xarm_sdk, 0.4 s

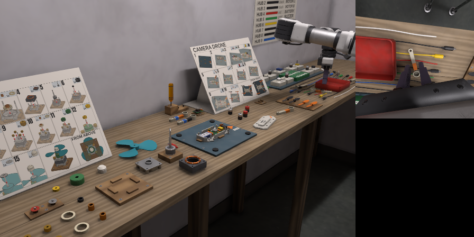R 547 -300 64, 0 1 -100, -32 95 1, 22. Base. Camera -83 1383 504, 65 -67 -36, -71 -70 0
arm.set_servo_cartesian([546.8, -300.5, 63.6, 179.6, -0.1, -161.1])
arm.set_gripper_position(171)
base.move(0.0, 0.0, 0.0)

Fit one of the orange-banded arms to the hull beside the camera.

arm.set_servo_cartesian([547.4, -305.4, 51.6, 179.9, 0.0, -161.1])
base.move(0.0, 0.2, 0.0)
